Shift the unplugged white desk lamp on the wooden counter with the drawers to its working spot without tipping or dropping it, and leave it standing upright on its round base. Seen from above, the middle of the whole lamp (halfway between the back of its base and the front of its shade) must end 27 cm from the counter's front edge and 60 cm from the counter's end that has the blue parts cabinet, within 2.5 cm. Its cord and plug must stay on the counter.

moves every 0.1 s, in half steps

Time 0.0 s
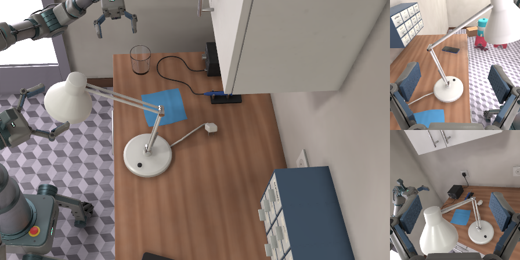C557 R432732411576507565560532427096e398785320 L456774509519513403402511483096e387822564

R496498497 L496496497
B505500500
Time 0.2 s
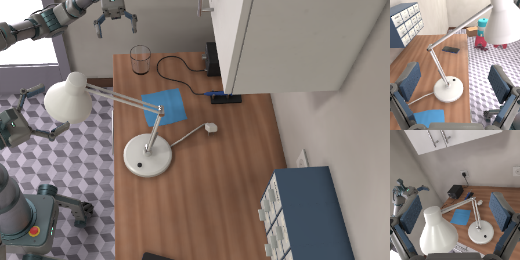C557 R432732411576507565560532427096e398785320 L456774509519513403402511483096e387822564

B518500500
R502498498 L502500498 B531500500
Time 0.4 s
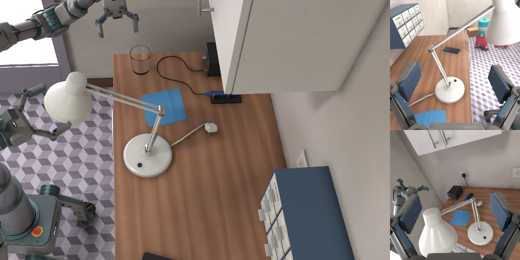C557 R433731411576506565560531427096e401785320 L457773509519513403402512482096e390822564

B536500500
B530500500
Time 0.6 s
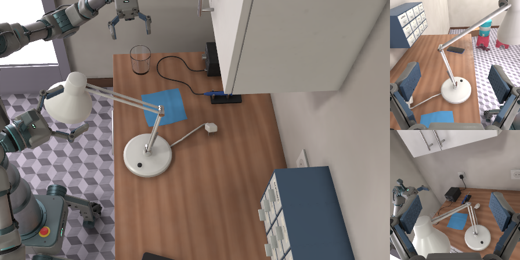C557 R446732410576507565560532427096e409785320 L470774509519513403402511482096e398822564

B515500500
hold
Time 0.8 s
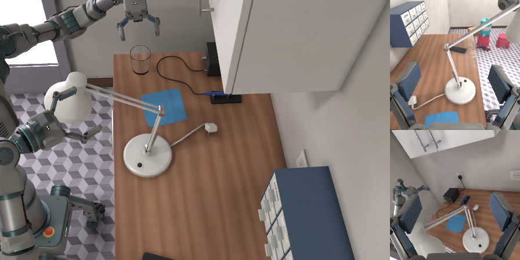C557 R450733410576507565560532427096e413785320 L473775509518513403402510483096e402822564

hold
hold
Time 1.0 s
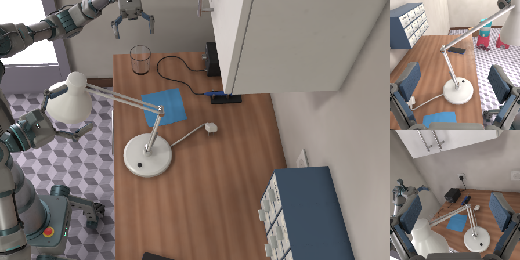C557 R445731410576506565560531427096e412785320 L469773509519513403402512483096e402822564

hold
hold
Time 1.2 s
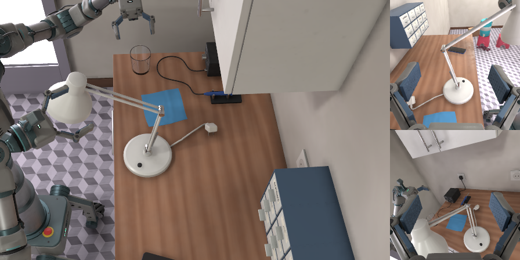C557 R447732410576507565560532427096e412785320 L470774509519513403402511482096e402822564

hold
hold
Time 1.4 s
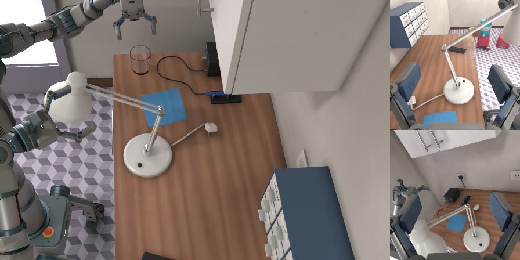C557 R447732410576507565560532427096e412785320 L471774509519513403402511483096e402822564

hold
hold
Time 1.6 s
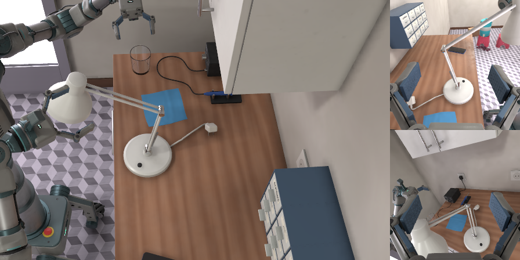C557 R446732410576507565560532427096e412785320 L470774509519513403402511483096e402822564

R502504500499498496462 L505504495504498501466
R505510505496494491500 L512512492506496501500
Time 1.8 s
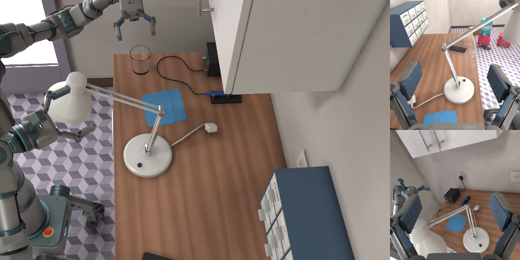C557 R447733411575506566562530427093e412786320 L471775509520514403402511482088e402822564

R506518511490490486500 L518520489510494500500
R507526516487488481500 L525530486514490501500
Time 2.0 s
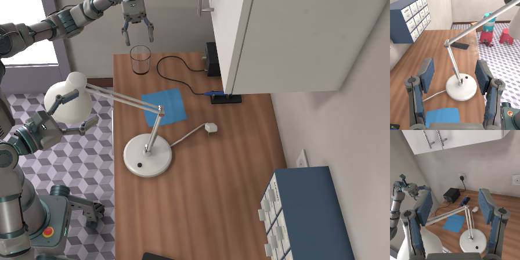C557 R448735413573504569566523429059e412789319 L474778508522518404403512480062e402821564

R513532521486486477500 L534540482518486501500
R514536523485482473500 L542548479522484502500
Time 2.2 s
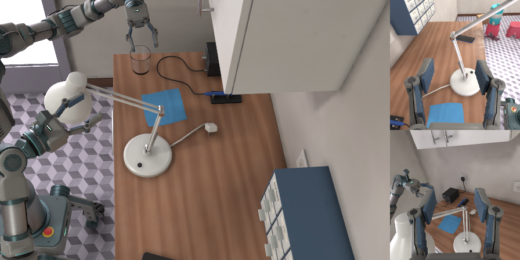C557 R450739415569502572572513431058e411793319 L478783506527525407404512476062e402821564

R516538525483482472500 L547554478524482502500
R516540523483482472500 L549556478524482502500
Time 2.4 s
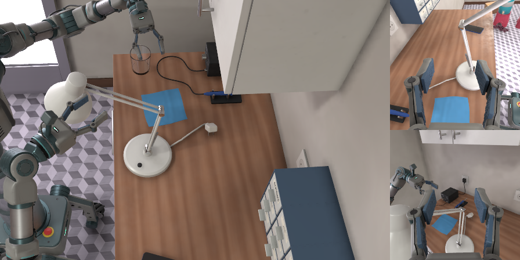C557 R452743418564500577577501436058e410798319 L483789503532534411405514471062e403820564

R514540525483482472500 L549556478526482503500
R514540523483482470500 L549554478526482503500
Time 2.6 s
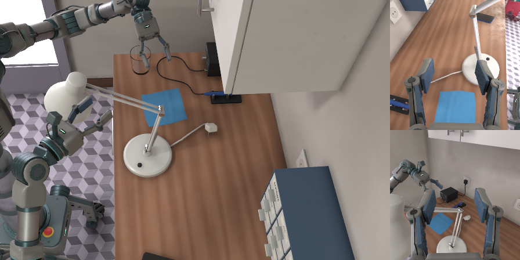C557 R454748421559498581580489441058e409802320 L489795501537542417407516466062e405820563

R514540525481480470500 L547556478526482503500
R514540523481480472500 L547556478524480502500
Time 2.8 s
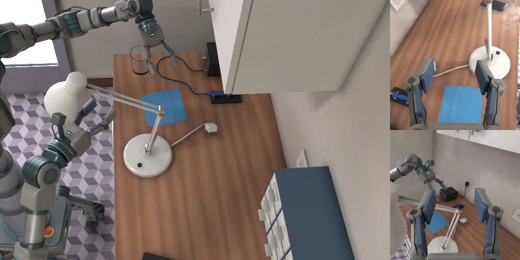C557 R456752424552498585582476449058e408806320 L494802499542550424409518462062e407819561

R514540525483482472500 L549554478524480500500
R514538525483482472500 L549554478526482501500
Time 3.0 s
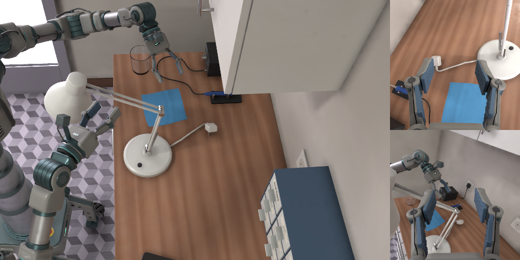C557 R457757427547498589582465456058e408808320 L500808497546556432412521458062e410819559

R514538525483482472500 L547554478526482503500
R516540523483482470500 L549556478526480503500
